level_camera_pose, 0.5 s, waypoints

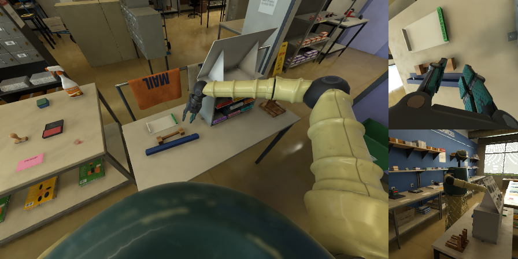R -42 626 597, -34 94 1, 94 34 -4, 38. Base. Head 8 51. Camera 761, 0 78 62, 100 0 0
R490656399466594501594534496038 B500500500 E500500

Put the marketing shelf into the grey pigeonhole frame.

R462669425499600499590502544038 E501500
